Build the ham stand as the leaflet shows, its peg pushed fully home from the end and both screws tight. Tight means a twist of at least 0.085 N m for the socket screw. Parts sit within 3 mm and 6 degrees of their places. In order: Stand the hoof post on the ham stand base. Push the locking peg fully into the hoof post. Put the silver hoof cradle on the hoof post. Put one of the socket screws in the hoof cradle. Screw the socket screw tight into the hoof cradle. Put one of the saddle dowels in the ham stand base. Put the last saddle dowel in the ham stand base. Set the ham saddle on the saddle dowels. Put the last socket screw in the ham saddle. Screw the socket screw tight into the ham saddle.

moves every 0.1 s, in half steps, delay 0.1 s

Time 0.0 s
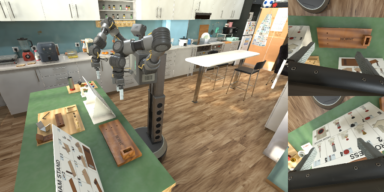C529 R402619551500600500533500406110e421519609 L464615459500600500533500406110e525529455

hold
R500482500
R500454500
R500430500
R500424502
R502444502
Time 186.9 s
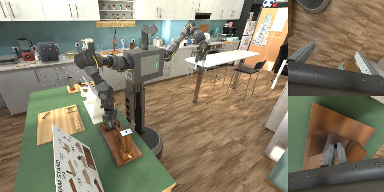C529 R442685464501600501552499585009e417558463 L637615603500600500577500563110e620529662

R502498498500630500500
R502498498500620500500e493500503
R502498498500580500500
hold
hold
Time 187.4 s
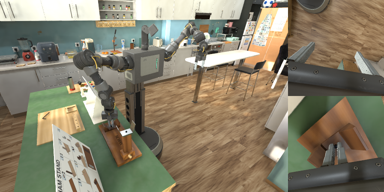C529 R442685464501600500599499511009e415559463 L637615603500600500577500563110e620529662

hold
R500500500500500500500
hold
hold
hold
R500500500500500500500
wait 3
R500500500500500500510
R500500500500500500508
R502500500
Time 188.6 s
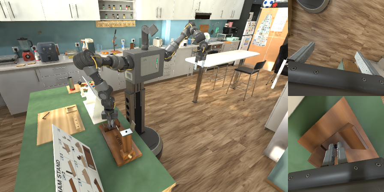C529 R442685464501600500600499510010e415559463 L637615603500600500577500563110e620529662

hold
R500498500500498500500
R500498500500468500500
R500500500500420500500
R500500500498386500500e509496496
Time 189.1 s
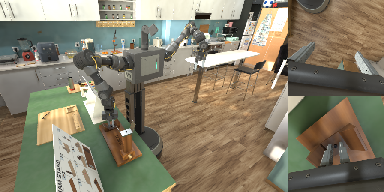C529 R442685464501600500597499525017e415559463 L637615603500600500577500563110e620529662

R500500500498374498500
R500500500500370500500e511494496
R500500500500372500500
R500500500500372500500e513494495
R500500500500372498500
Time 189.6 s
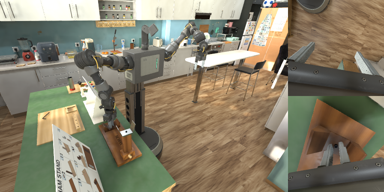C529 R442685464501600501523499597017e417558463 L637615603500600500577500563110e620529662

R498500500498370500500
R500498500498372500500e512494498
R500498500498370500500
R500500500500372500500e511494496
R500500500500370498500
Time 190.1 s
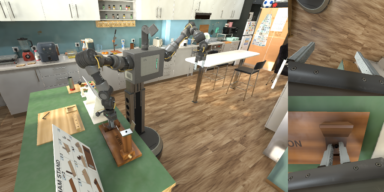C529 R442685464500600500422500562017e419557462 L637615603500600500577500563110e619529662

R500500500500372498500e512496498
R500500500498372500500
R498500500498372500500
R500500500500370500500e507496497
R500500500500370500500
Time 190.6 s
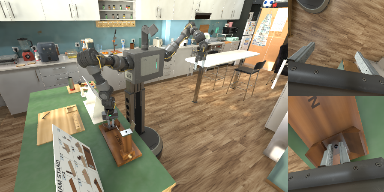C529 R442685464500600500410500457017e422556461 L637615603500600500577500563110e619529662

R500500500500372498500e512496498
R500500500500372498500
R500498500500370500500
R500498500498370500483e508496499
R500500502500402500500
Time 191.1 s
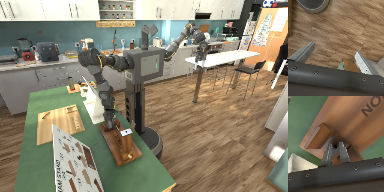C529 R442685464500600500500500400017e424555461 L637615603500600500577500563110e619529662

R500502502500450500500
R500500498
hold
R500500498500532500500
R500500498500580500500e496502501
